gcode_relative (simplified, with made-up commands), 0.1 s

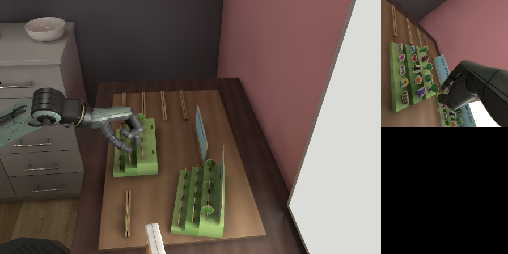R 375 -400 134, 16 -46 -88, 97 -11 23, 3, tips 20 40 148, 22 72 150, 8 52 90, -13 48 80. Base. Camera -143 -947 797, 65 43 -63, 58 -82 3

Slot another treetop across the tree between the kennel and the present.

G91 G1 X-14.9 Y-10.0 Z-0.1 A0.2 B0.0 C-4.1 S3.2
